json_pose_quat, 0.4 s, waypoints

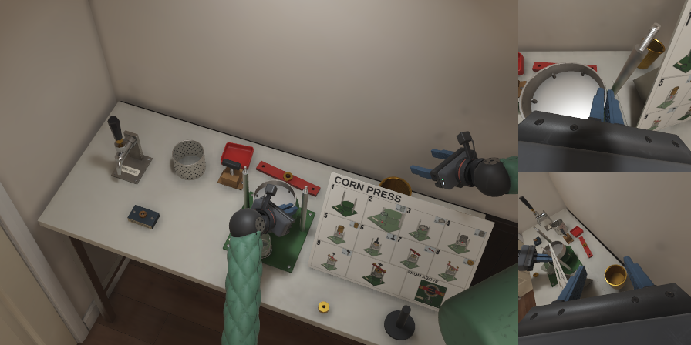R 705 -218 1136, 73 37 -57, 45 -89 0, 68. L 757 114 952, 45 -68 -58, -83 -55 1, 5. Base. Camera -145 404 2482, 56 -12 -82, -23 -97 -1
{"right": {"position": [0.705, -0.218, 1.136], "rotation": [0.110, -0.863, -0.206, -0.449], "gripper": 0.068}, "left": {"position": [0.757, 0.114, 0.952], "rotation": [0.219, 0.784, -0.418, 0.403], "gripper": 0.005}, "base": [0.000, 0.000, 0.000]}

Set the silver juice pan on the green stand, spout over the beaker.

{"left": {"position": [0.758, 0.114, 0.948], "rotation": [0.217, 0.784, -0.419, 0.404], "gripper": 0.000}}
